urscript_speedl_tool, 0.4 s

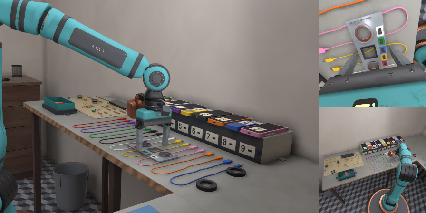R -6 336 1019, 0 100 0, -80 0 -60, 94. Camera 360, 1 20 98, 100 -5 0

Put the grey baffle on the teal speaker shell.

speedl(in_tool([-0.001, -0.001, 0.017, 0.00, 0.00, 0.00]), a=5)
rq_move(38)
